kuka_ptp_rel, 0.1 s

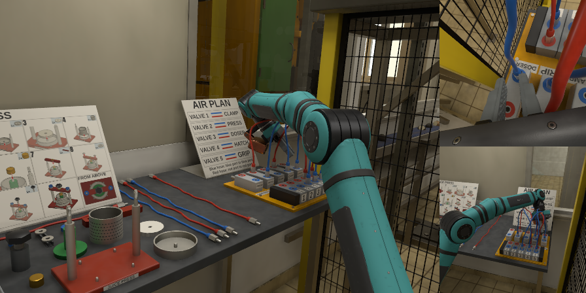R joints 37 33 60 -37 106 -62, 657 -612 100, -61 -27 -74, -37 93 -3, 19. Base. Camera 70 540 402, 60 -76 -22, -78 -63 4

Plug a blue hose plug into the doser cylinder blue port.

PTP_REL {A1 -0.89, A2 1.02, A3 -3.34, A4 -0.22, A5 0.16, A6 -0.24}
